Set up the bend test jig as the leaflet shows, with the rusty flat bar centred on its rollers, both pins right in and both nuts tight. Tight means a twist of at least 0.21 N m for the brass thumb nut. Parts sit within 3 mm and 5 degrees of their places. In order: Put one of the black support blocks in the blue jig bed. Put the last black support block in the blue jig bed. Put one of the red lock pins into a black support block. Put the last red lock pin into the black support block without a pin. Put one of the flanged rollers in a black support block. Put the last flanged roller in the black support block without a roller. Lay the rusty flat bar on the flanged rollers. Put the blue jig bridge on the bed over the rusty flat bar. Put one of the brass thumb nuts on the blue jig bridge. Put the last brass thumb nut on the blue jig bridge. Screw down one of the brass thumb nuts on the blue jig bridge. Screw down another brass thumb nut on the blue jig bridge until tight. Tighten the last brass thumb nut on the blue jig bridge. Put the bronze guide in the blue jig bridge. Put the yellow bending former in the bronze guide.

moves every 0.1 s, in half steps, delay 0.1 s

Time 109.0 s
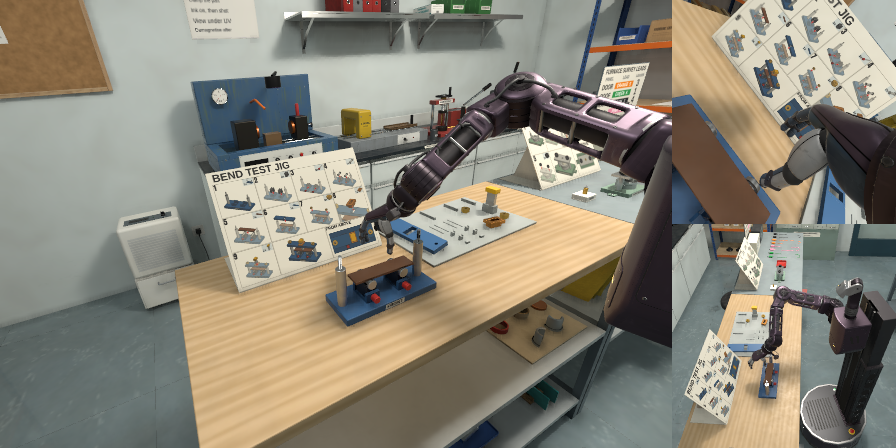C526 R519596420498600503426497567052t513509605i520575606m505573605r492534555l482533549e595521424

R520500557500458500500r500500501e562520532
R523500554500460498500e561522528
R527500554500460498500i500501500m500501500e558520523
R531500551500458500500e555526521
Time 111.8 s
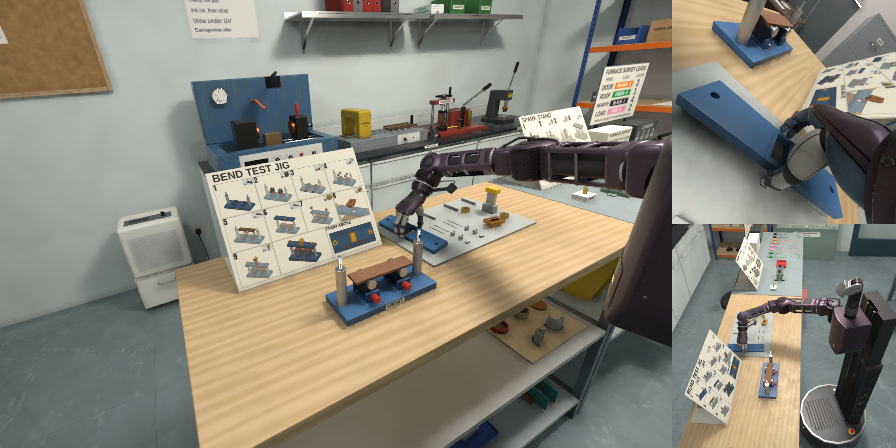C526 R548613464500600500415500447058t513503605i520575606m505574605r492534556l482533550e609555431

R499498496t500504500m500495500
Ri500496500m500495500
Rt500499500i500496500m500501500
Ri500500499m500501500
R500494498t500507500i500498500m500496499r500500499l500500499
R502480498t500515499i500494500m500492499r500500497l500500498
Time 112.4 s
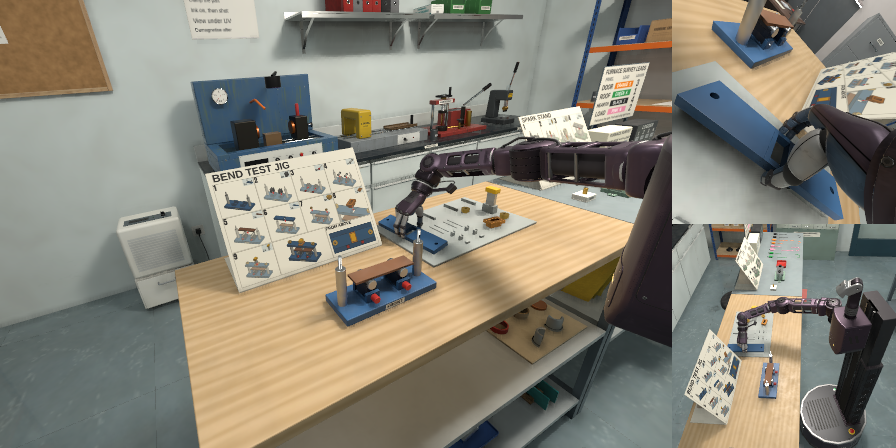C526 R548613464500600500415500447055t513504605i520572605m505572605r492534556l482533550e609555431

R499462496500502500500t501521498i499490500m500489498e512474508
R498444492498512502500t501518498l501500498e535462513
R495434487499522504500t501518496i499489498m500489498r500500498l501500498
R496434482499532504500t501513497i500490498m500489499r500500498
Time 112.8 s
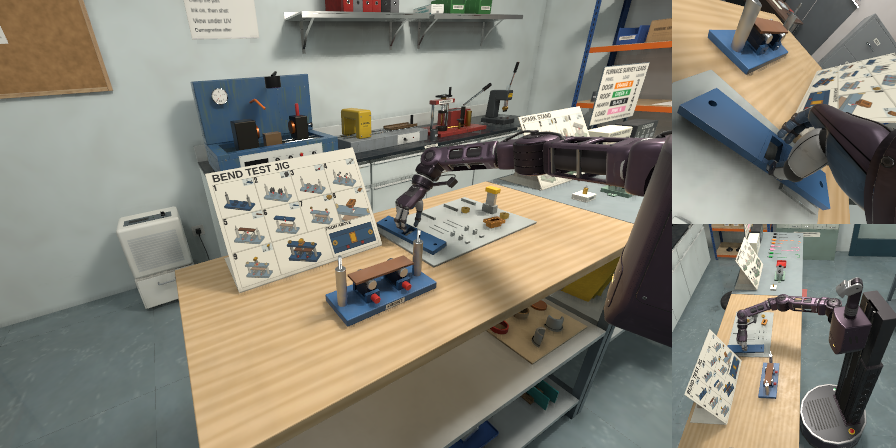C526 R548605464499600500413499452027t514523603i519563605m505562603r492534553l482533548e616548433

R494446483499530504500t499493502i501500501m500502502r500500499
R495470487t499495503i501499501m500499502r500500504l500500503
Rt499496503i501499501m500498502
Ri500495500m500496501
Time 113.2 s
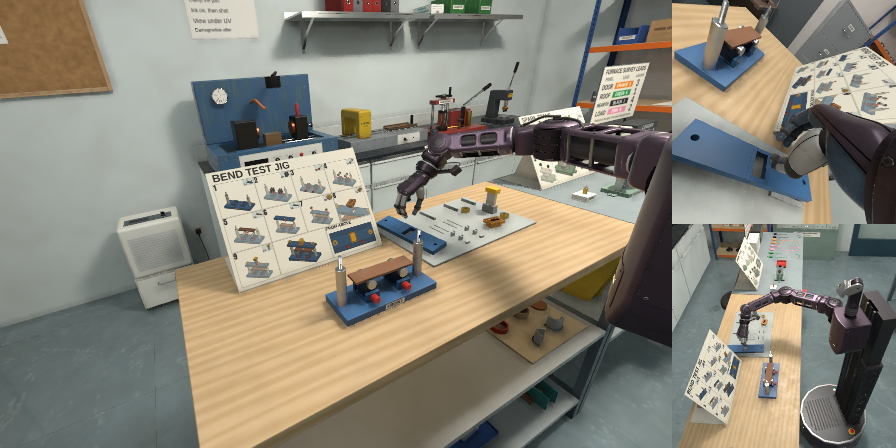C526 R547597461497600500406497466022t513523604i520558605m505558605r492533553l483533548e622544434

Rt499504500i500496500m500495500l500500501
Rt499505500i500496500m500495500
Rt500505500i500495500m500494500
Rt500505500m500495500
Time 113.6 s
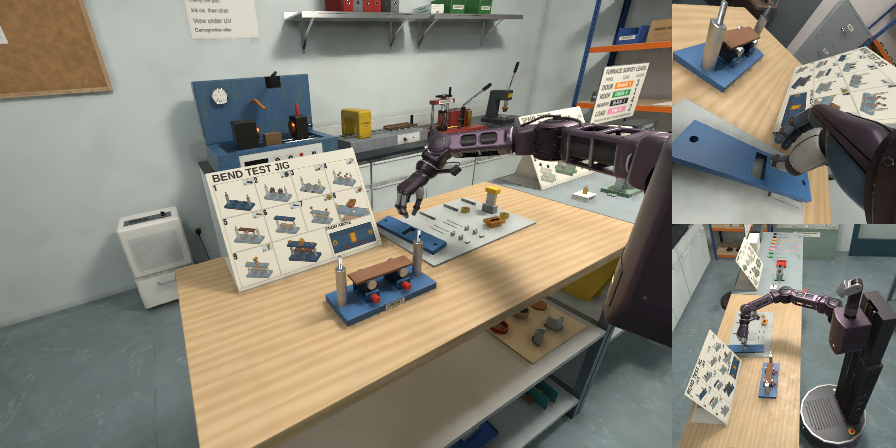C526 R547597461497600499406497466011t512528605i520552605m505551605r492534556l482533550e622544434

Rt500505500i500495500m500494500
Rt500505500i500495500m500494500
Rt500489500i500509500m500511500
R500500498t500476500i500520500m500524500
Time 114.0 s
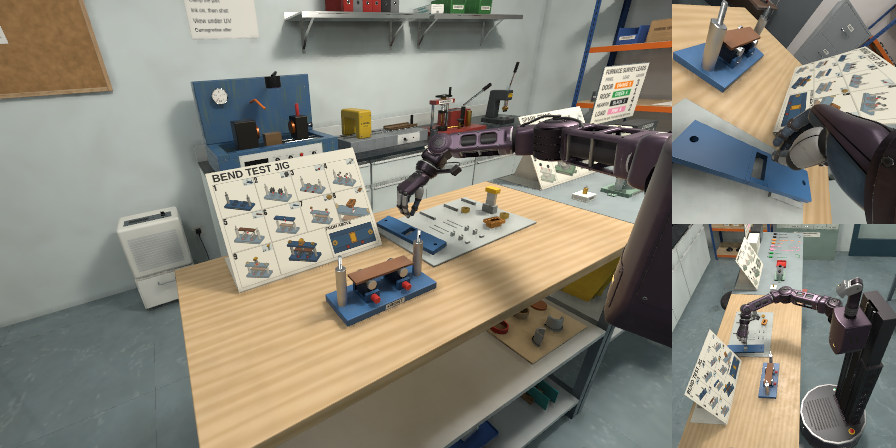C526 R547597461497600499406497466000t513533605i520547605m505544606r492534556l482533550e622544434

R500504498t500468500i501529500m500531500
R500506498500498500500i500523499m500523499
R500506498i500513499m500513499
R500504500502496500500t500495499
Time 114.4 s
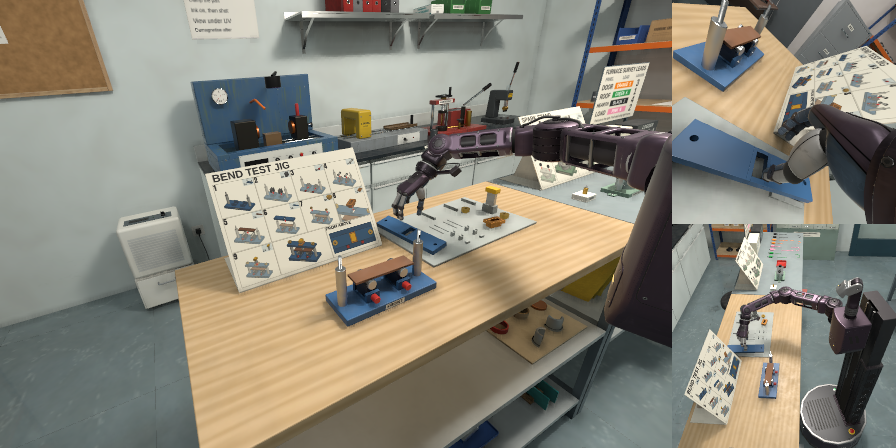C526 R547598461497600499406497465060t513503605i521576605m506576605r492534556l482533550e622545434

R500506500502496500500
R500506498500494500500
R500508498500494498500
R500508498500494498500
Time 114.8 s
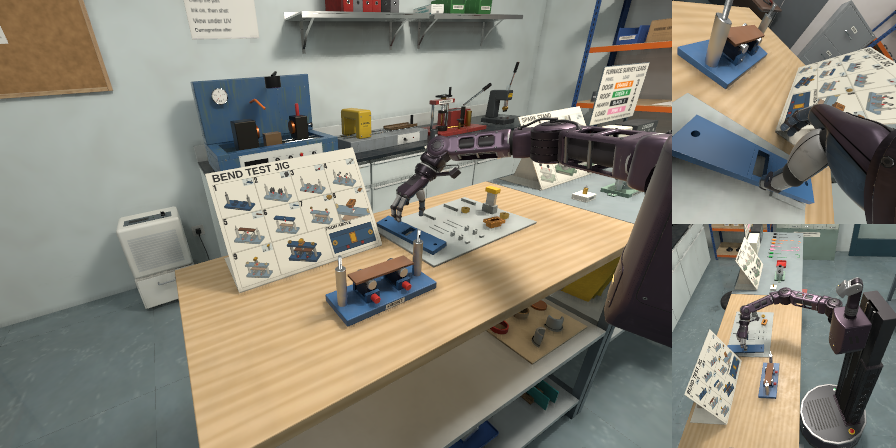C526 R547599462497600499408497462065t513500604i520578605m506579605r492534556l482533550e620546434

R500508498502494500500
R502508500502494500500
R502508500500494500500
R500510500500494500500
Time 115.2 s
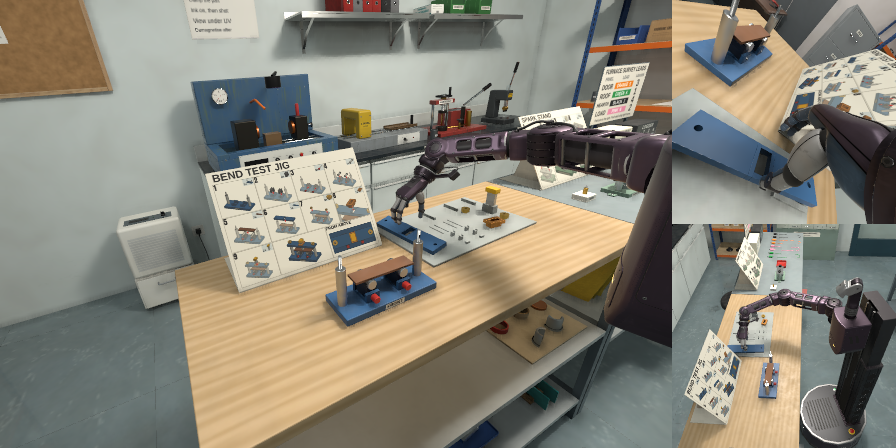C526 R547601462498600500409498458066t512500604i520578605m506579605r492534556l482533550e618547434

R498510500500494500500
R500510498502494498500
R502510498502494498500
R502510500502494500500
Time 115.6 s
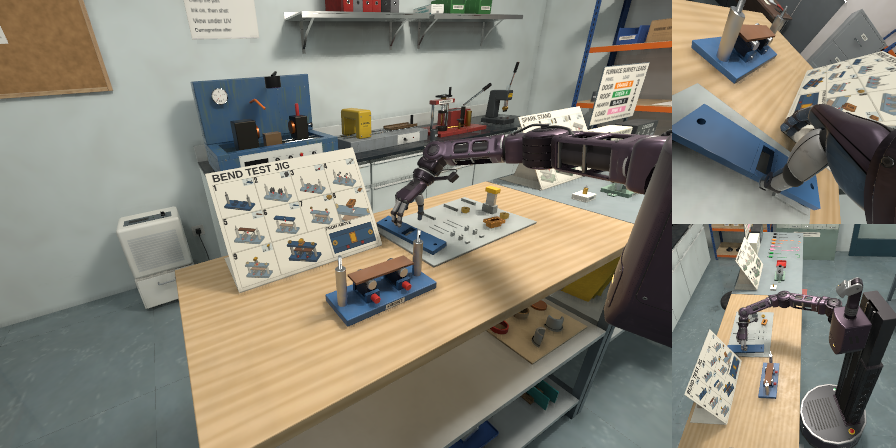C526 R547604463499600500411499454066t512500604i520578605m506579605r492534556l482533550e616549433

R500510500500494500500
R500510500500494500500
R500510498500494498500
R500510498500492498500
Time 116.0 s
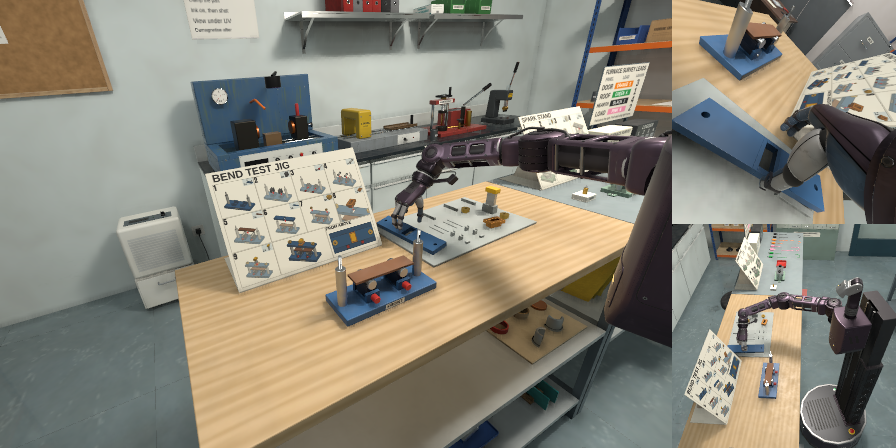C526 R547606463499600500413499451066t512500604i520578605m506579605r492534556l482533550e613551433

R500510498
R500510500502494500500
R500508500502494500500
R500508500
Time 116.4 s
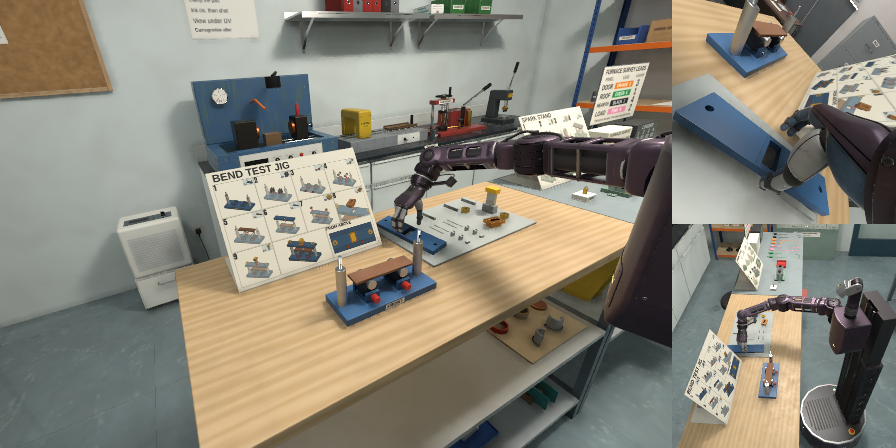C526 R547608463500600500415500447066t512500604i520578605m506579605r492534556l482533550e610552432

R500512498500498500500
R500522498
R500526498
R499516496
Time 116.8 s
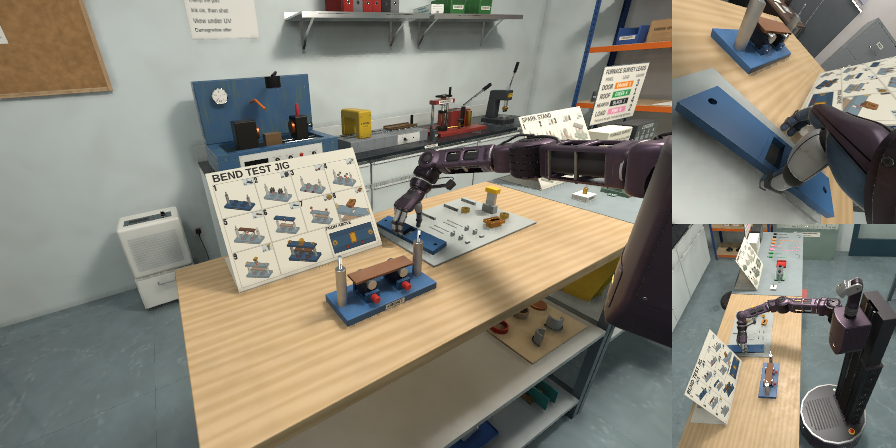C526 R547612464500600500416500445066t512500604i520578605m506579605r492534556l482533550e608555431

hold
hold
R502498498
hold
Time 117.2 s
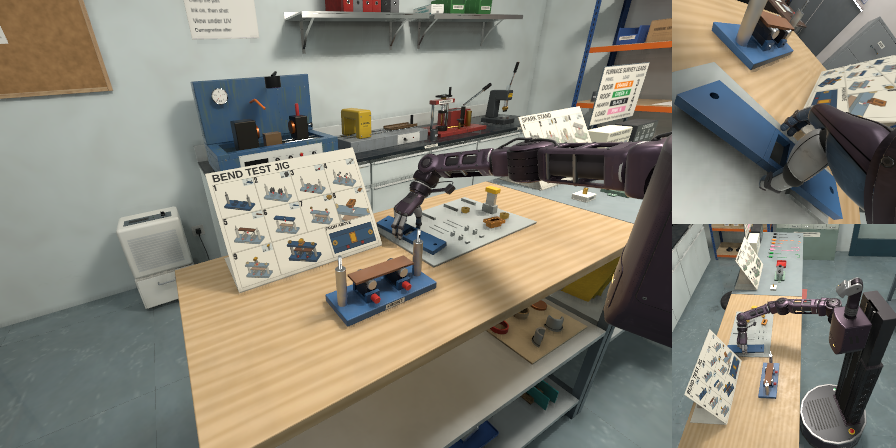C526 R547613464500600500416500446066t512500604i520578605m506579605r492534556l482533550e608555431

hold
R502500498
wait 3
R499496496
R499496496502498500500t500506500i500493500m500495500
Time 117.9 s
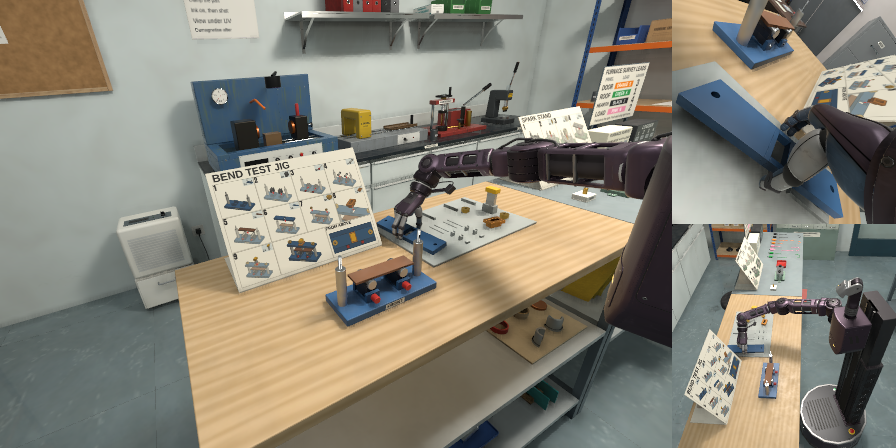C526 R547613464500600500416500446066t512500604i520578605m506579605r492534556l482533550e608555431

R499496496
Ri500493500m500495500
Rt500505500i500494500m500495500
Rt500501500i500499500m500495500
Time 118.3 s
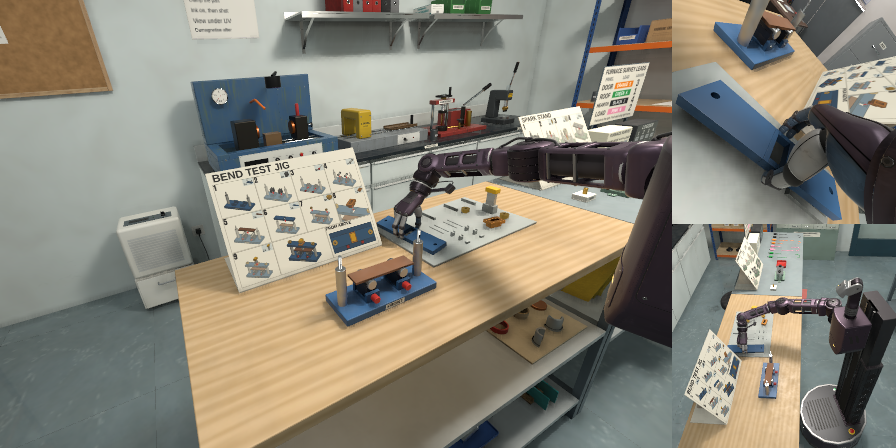C526 R547613464500600501417500445054t513505604i520572605m506573605r492534556l482533550e608555431

Rm500495500
Rt500504500i499497500m500499500
Rt500513499i499493500m500496499r500500498l500500498
Rt501520499i499489500m499492499
Rt501521498i499489500m499491499r500500497
Rt501521497i499487499m500489498l501500498
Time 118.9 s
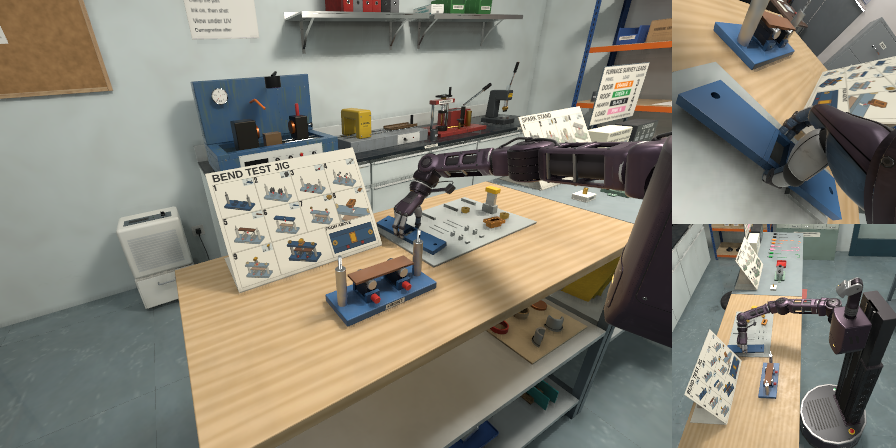C526 R547613464500600501417500445051t512508605i520571605m505571605r492534553l482533548e608555431

Rr500500498
R500496498r500500498l501500498
R499480496r500500498l500500498
R499460496500502500500
R499440494498512500500i499488499m499490498r500500498l500500498
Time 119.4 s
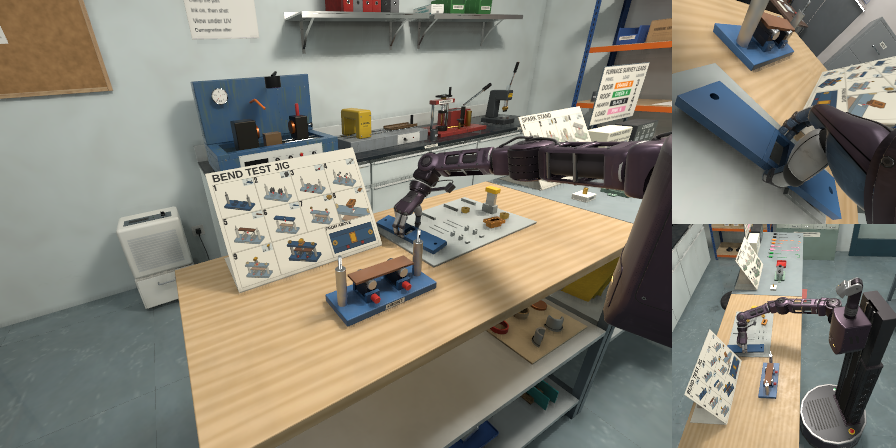C526 R547610464500600500416500445051t512507604i520570605m506571605r492533551l482533546e609553431

R498426488498524502500e549454519
R496426482499532504500e564448515
R493428477499538504500r500501498l500501499
R490432471497540505500
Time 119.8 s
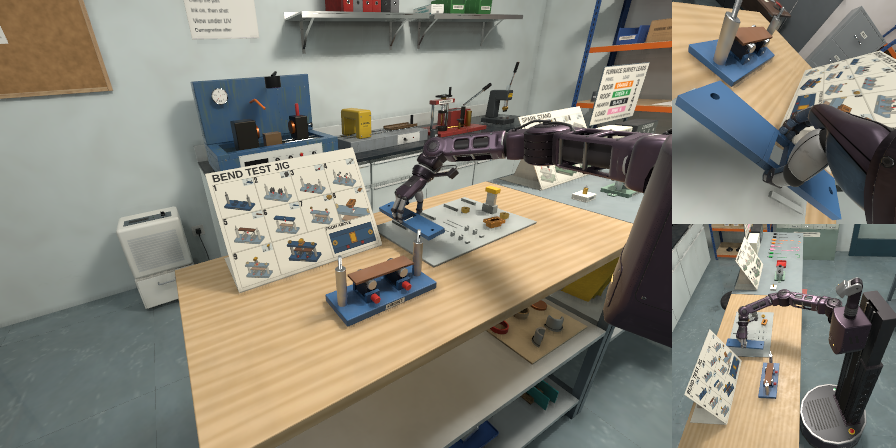C526 R546597461499600500407499463051t512507604i520570605m505571605r492534549l482533544e620544434

R487436466497538507500
R483440458499538506500
R483444455499540504500r499501499l500501499
R481450449499540504500
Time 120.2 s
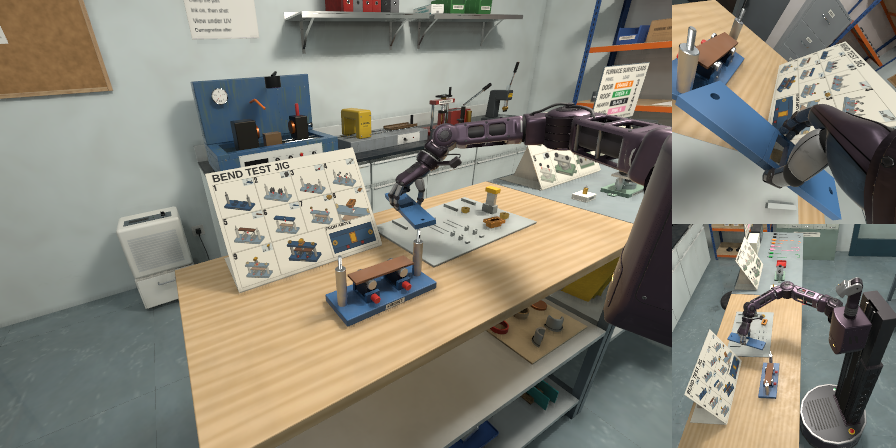C526 R543586454495600500401495489051t512507604i520570605m505571605r492534548l482534543e629536434

R479456445499540506500e515444493
R476464442499538506500e504442491
R475468438499538504500e492444489
R475472436501540504500e482452489
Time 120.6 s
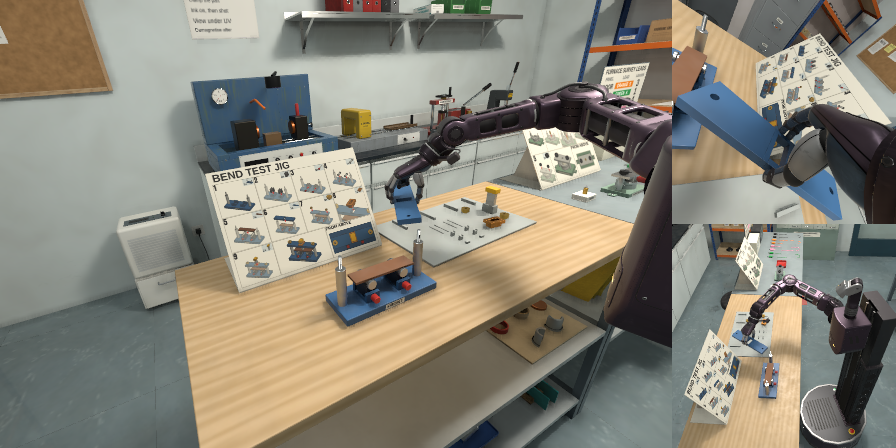C526 R538579444492600502401492515051t512507604i520570605m505571605r491535547l482535543e630525433

R474476434501540504500
R475478436501540504500
R475482436501540504500
R474484434501540506500
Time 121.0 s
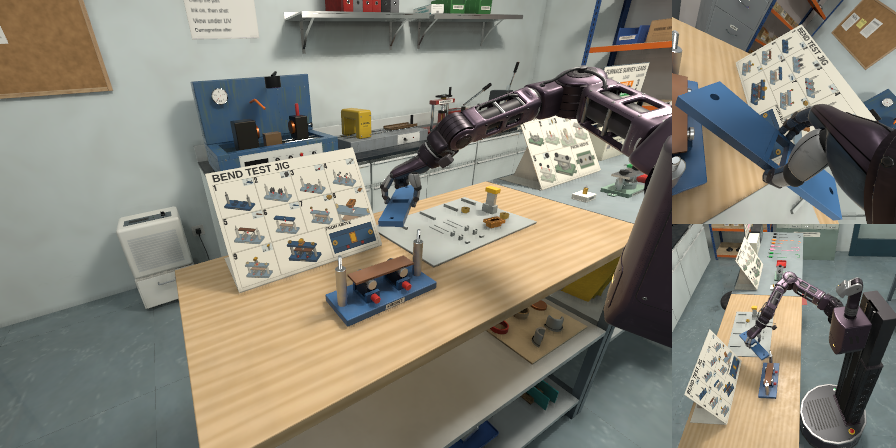C526 R533576432490599505409489541051t512507604i520570605m505571605r491535547l482535543e624519431

R472486434503540505500
R472488434503540505500
R472490432503538504500
R473492430503538504500e413470465
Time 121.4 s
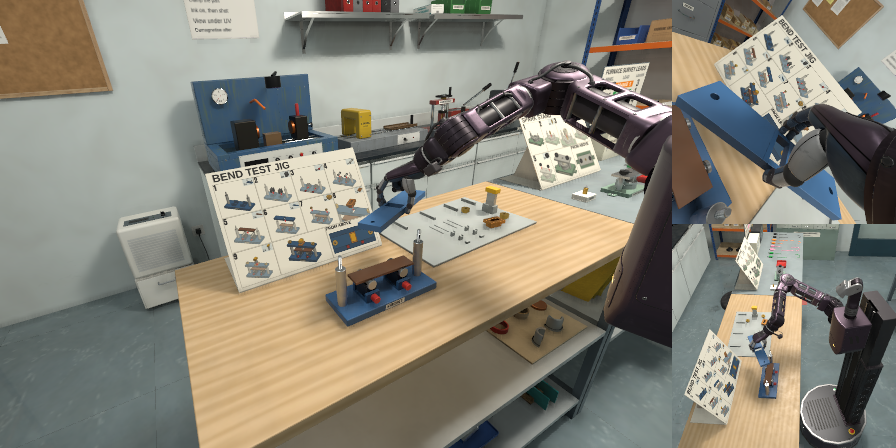C526 R528574419489599510424485563051t512507604i520570605m505571605r491535547l482535543e611516428

R474492432503540504500e406456448
R474494432503540504500e404442430
R472498432503538504500e403444416
R472506434504532501500e411452412
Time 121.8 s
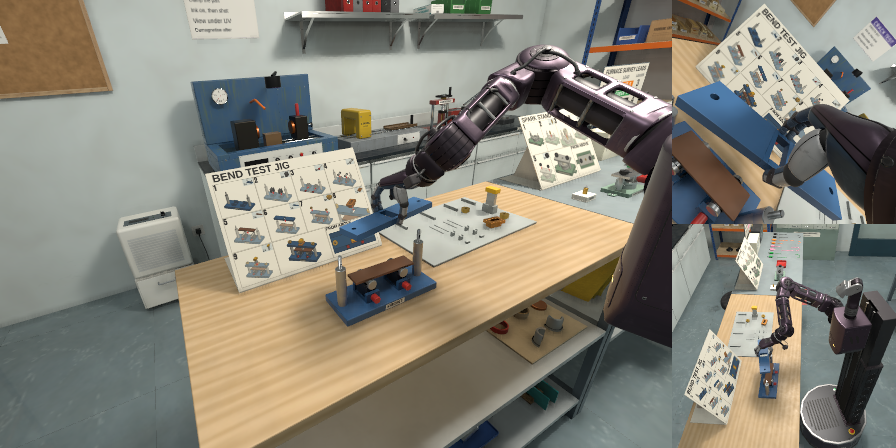C526 R522574407490598514443482581051t512507604i520570605m505570605r491535547l482535543e592506416

R475514440504524501500e422466416
R485524458502514500500e444478434
R493528477500506500500e464488454
R500520490e483496477
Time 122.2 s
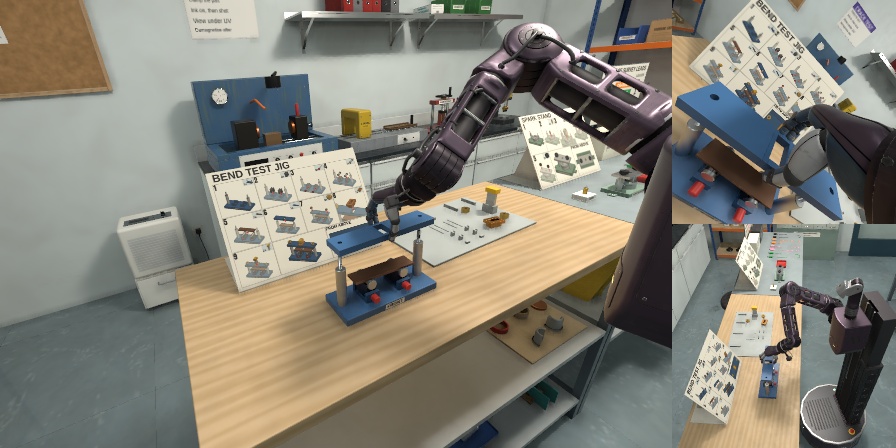C526 R519579398491598517453481586051t512507604i520570605m505570605r491535547l482535543e580501402

R501506496e494498491
hold
hold
R502494500
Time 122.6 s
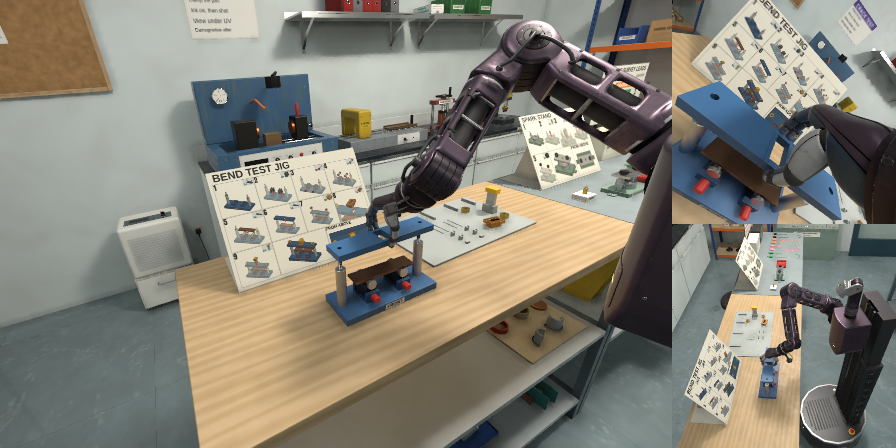C526 R519580398491598517453481586051t512507604i520570605m505570605r491535547l482535543e579501401

R500494502
R500498500
R500504498
R501506496
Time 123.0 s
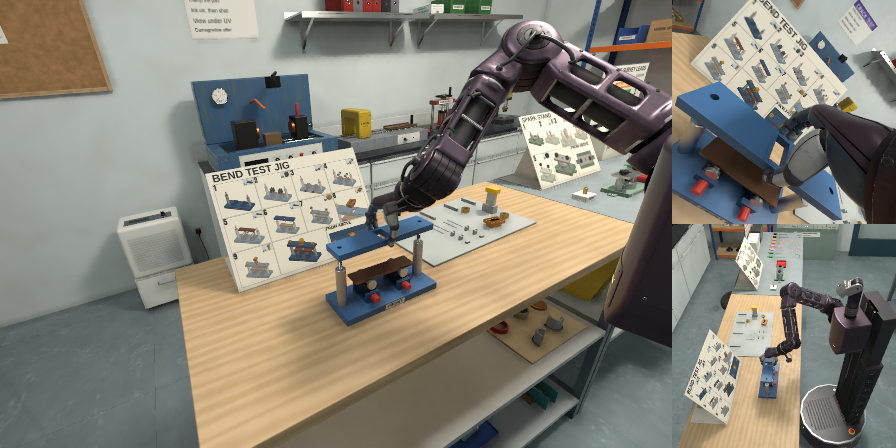C526 R519580398491598517453481586051t512507604i520570605m505570605r491535547l482535543e579502402

R502506498
R502506498
R502506498
hold
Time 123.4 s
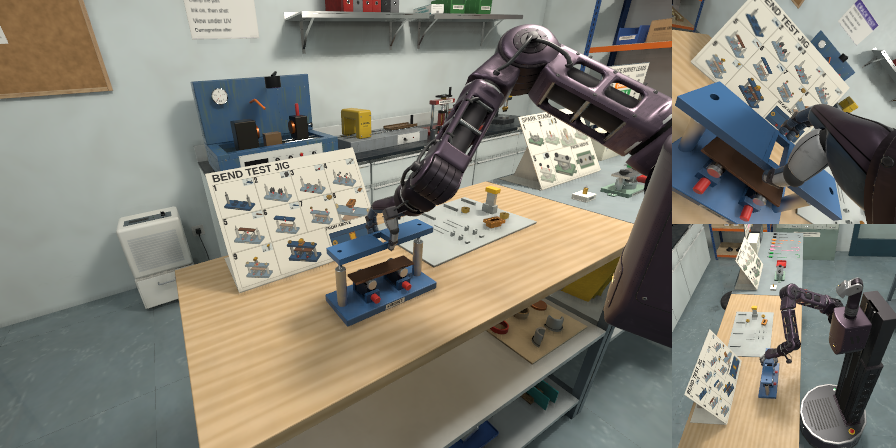C526 R519582399491598517453481586051t512507604i520570605m505570605r491535547l482535543e578503402

hold
hold
R501504496500500502500
R501512496
R501516496
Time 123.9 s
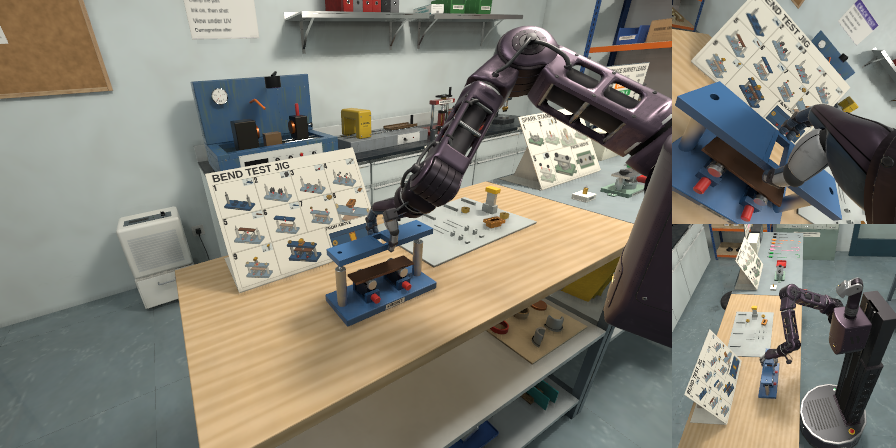C526 R519583398491598517453481586051t512507604i520570605m505570605r491535547l482535543e578504402

R501516496
R499514496
R501512496
R502510498
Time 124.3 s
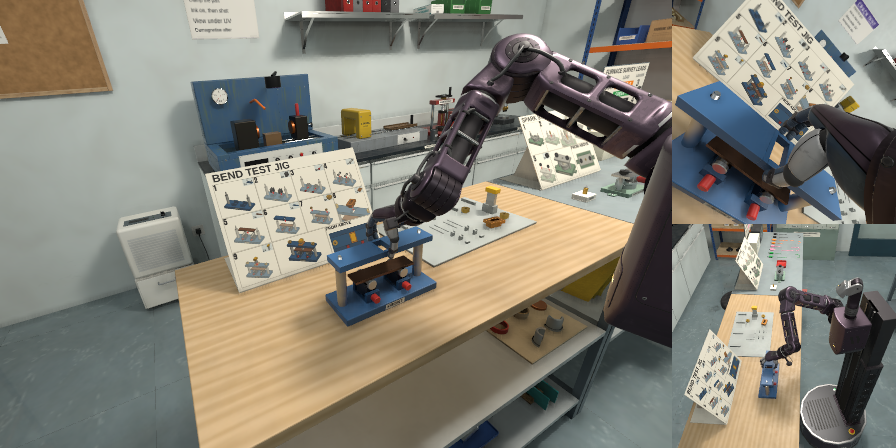C526 R518587398491598517453481586051t512507604i520570605m505570605r491535547l482535543e576507402

R502506498
hold
hold
R502500498500502500500t501516499i499491499m500493499r500501500
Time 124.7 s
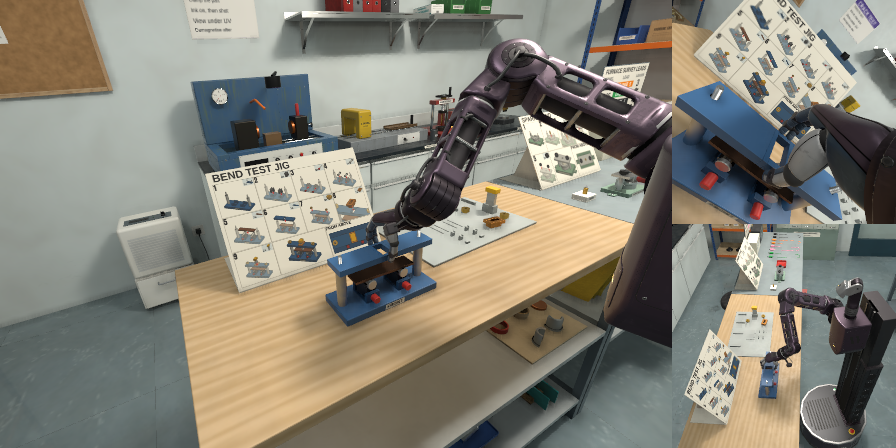C526 R519589398490598517453481586051t512507604i520570605m505570605r491535547l482535543e576507403

Rt500506500i500497500m500498500
Rt500499500i500501500m500501500r500499500
Rt500497500i500503500m500503500r500499500
Rt500495500i500505500m500505500
R500496498t500494500i500507500m500507500r500500503l500499503
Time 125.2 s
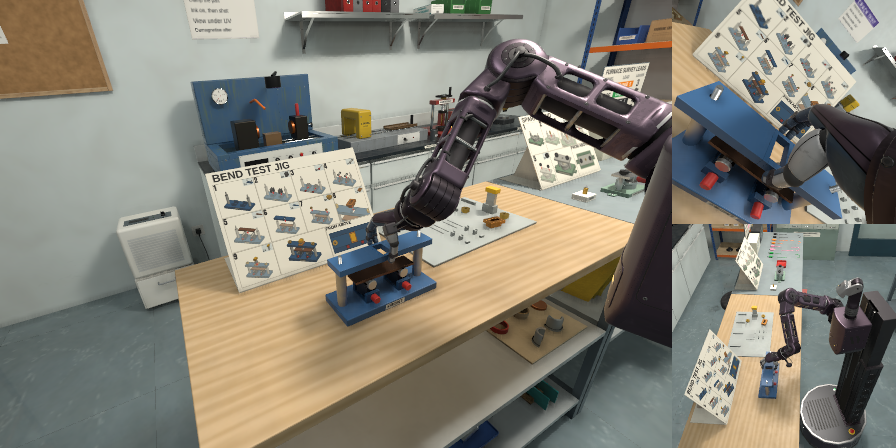C526 R519589398491598517454481587056t512504604i520573605m505573605r492535547l482535543e575508403

R500480498t501496500i500505500m500504500r500499503e509482496
R501462504t501507500i500494500m500493500r500499508l501498507e520470498
R510454529498500500500t500512500i500489500m500488500e535468513
R518460558498502498500t500512500i500489500m500488500
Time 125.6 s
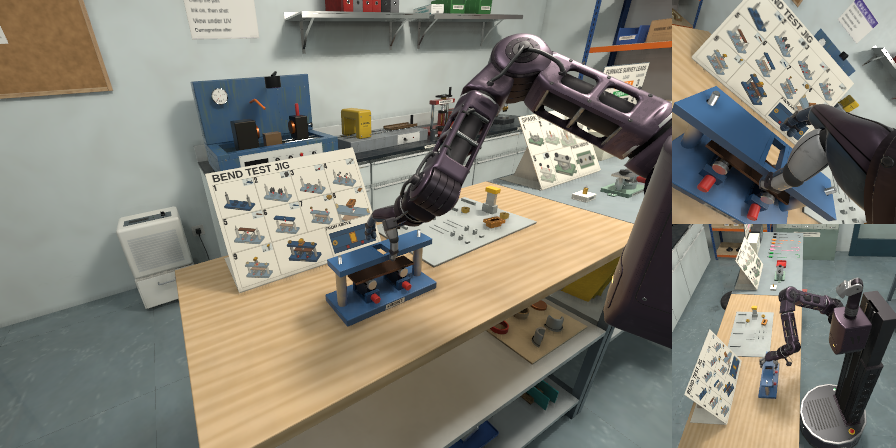C526 R519584399491598517454481587057t513504605i520574606m505574606r492533553l482533548e579503403

R525480585498506498500t500503500i500499500m500499500l500500501
R529498600498508498500t501509499i499496500m500496499r500501499l500500499e559516559
R536512605495510497500t500501500i500498500m500498500r500501500l499500500e565532568
R546516605495510497500t500507499i500494499m500494499r500500499l500500499e568532564
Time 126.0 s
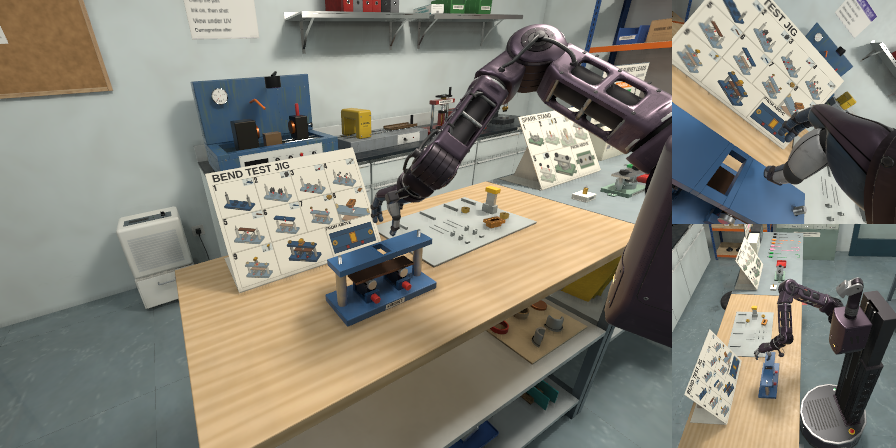C526 R524581416492599515457483589040t513514604i520567606m505566605r492534555l482533550e591505414

R557520599496510499500t500499500i500499500m500500501r500500501l500500501
R562518592498508498500t500499500m500501500e576534554
R567520586498508498500r500500501e582538551
R571518586496510499500e589546547
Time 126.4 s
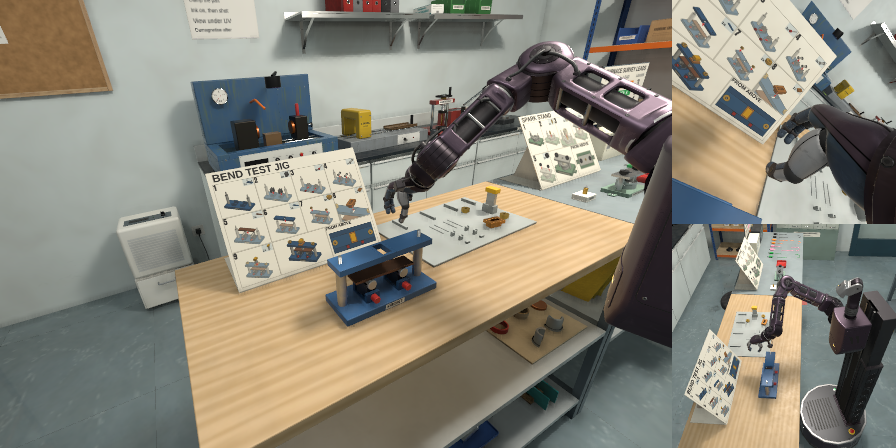C526 R535585436495599512462487592037t513515604i520565605m505564605r492534555l482533550e606511425

R576520582496510499500e594552542
R578518580495510497500e595550534
R579518578497508496500e589548525
R579520576498508498500e587548517
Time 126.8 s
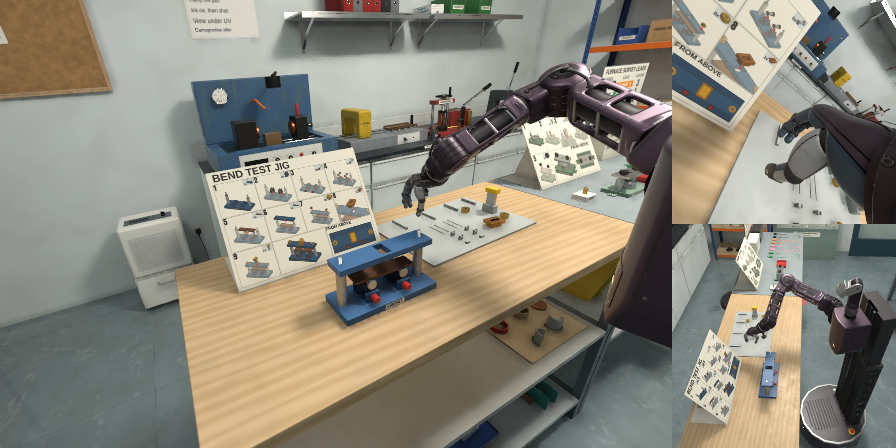C526 R550589453497600509468491594038t513514604i520565606m505565605r492534556l482533550e624521432

R581520577496510499500e586550511
R583520577496510499500
R585518575496510499500e573540499
R584518573498508498500e566534495
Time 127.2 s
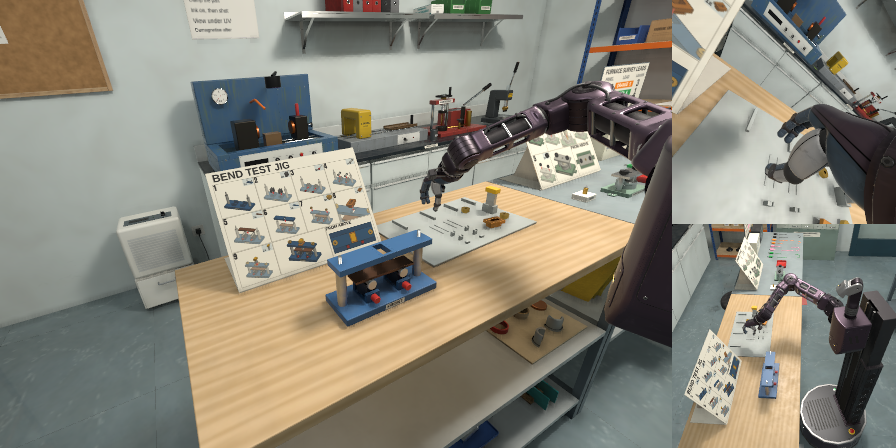C526 R567593468498600506474494596038t513514604i520565606m505565605r492534556l482533550e639530433

R584520573496510499500
R583524575496510499500
R583524575496510499500
R582528573496508499500
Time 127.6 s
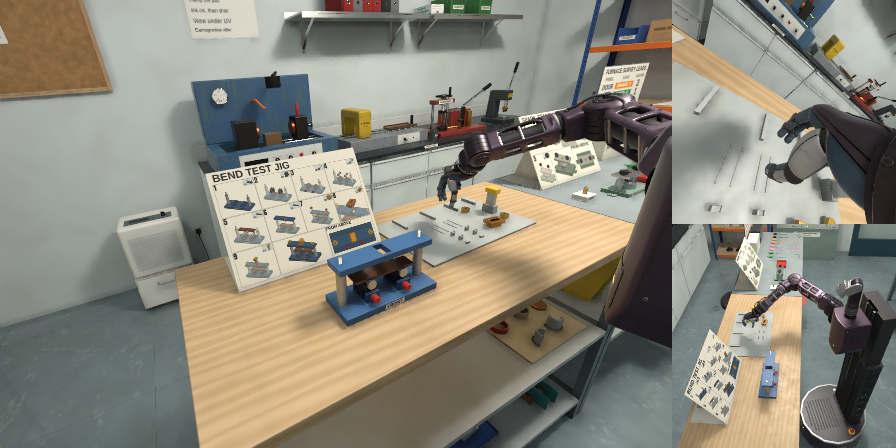C526 R583598483499600502480498598038t513514604i520565606m505565605r492534556l482533550e649535431

R579532570498508498500
R577538568498508498500
R565544556e493514504
R548548543500504500500e489518504
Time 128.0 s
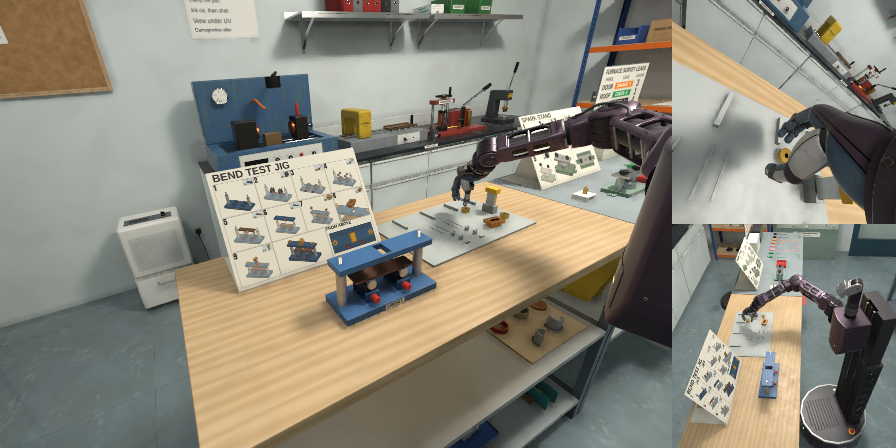C526 R599605497500600499486501599038t513514604i520565606m505565605r492534556l482533550e650539431

R527546523e491524504
R512542508
R502524500
hold
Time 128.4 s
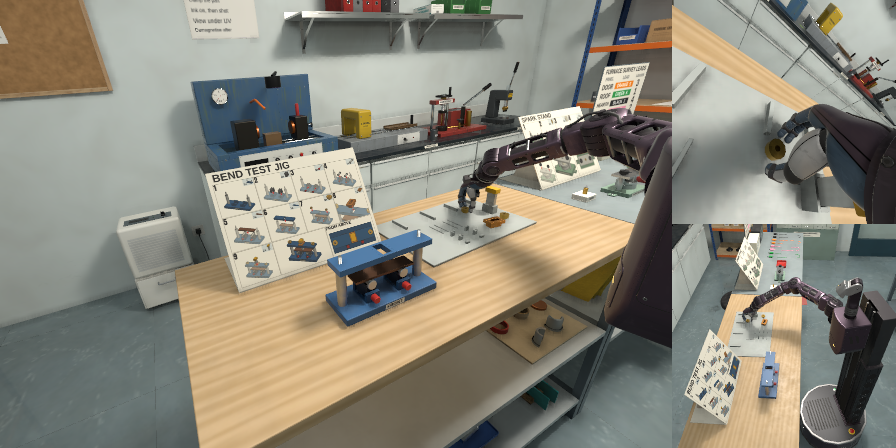C526 R604614502500600499487501599038t513514604i520565606m505565605r492534556l482533550e648543432

hold
hold
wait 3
R497498496
hold
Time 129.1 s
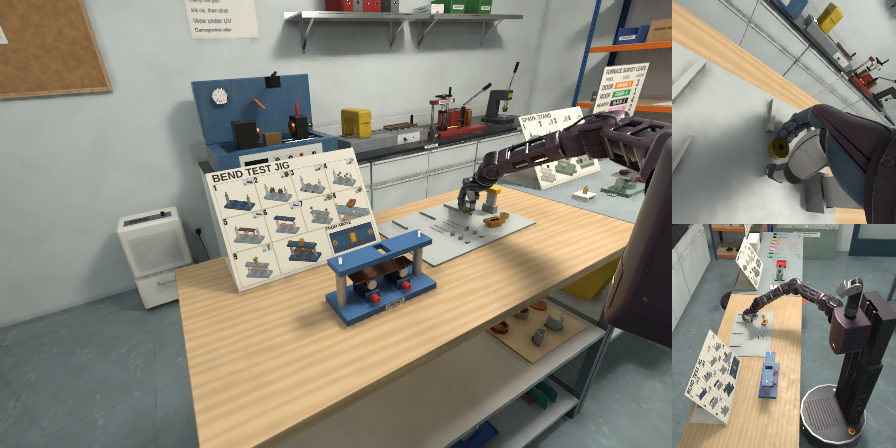C526 R604614502500600500487500599038t513514604i520565606m505565605r492534556l482533550e648543432

hold
hold
R498496500500498500500
R496494503t500505500i500495500m500495500
hold
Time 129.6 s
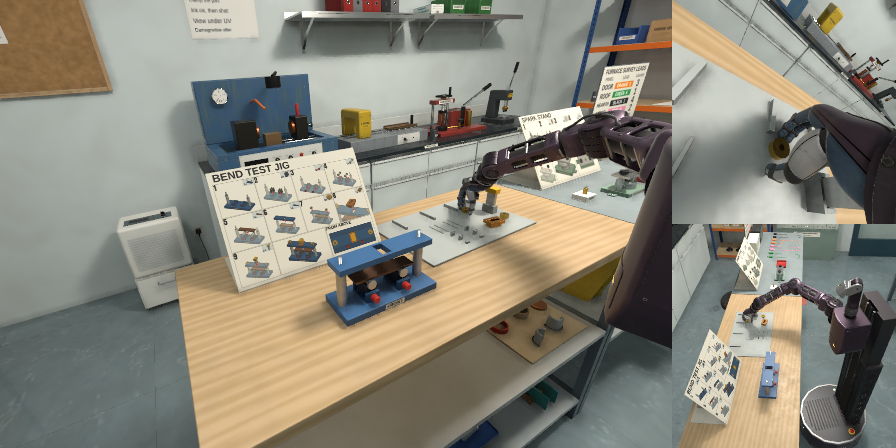C526 R604614502500600499486501599038t513514604i520565606m505565605r492534556l482533550e648543432

Ri500494500m500495500
Rt500504500i500494500m500495500
Rt500503500i500494500m500495500
Rt500503500i500494500m500495500
